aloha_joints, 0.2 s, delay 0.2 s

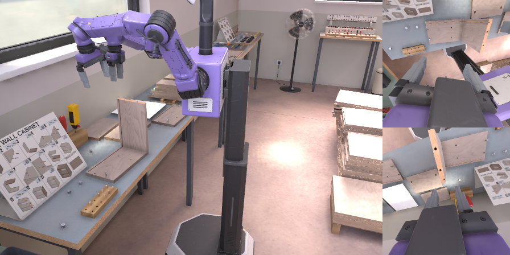R joints 96 5 110 78 34 145 30, 484 47 1196, -1 0 -100, 24 97 0, 42. L joints 168 29 14 94 12 -102 17, 473 277 1255, -11 -19 -98, -45 -87 22, 94. Torso joints 829. Base. Camera -156 1524 1663, 17 -89 -42, -98 -19 1
[2.933, 0.511, 0.238, 1.643, 0.214, -1.780, 0.293, 1.00, 1.680, 0.091, 1.923, 1.368, 0.593, 2.532, 0.530, 0.45, 0.829, 0.000, 0.000, 0.000]

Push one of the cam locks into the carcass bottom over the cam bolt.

[2.897, 0.503, 0.245, 1.608, 0.219, -1.787, 0.286, 1.00, 1.679, 0.076, 1.915, 1.326, 0.597, 2.519, 0.504, 0.45, 0.829, -0.002, 0.000, 0.116]
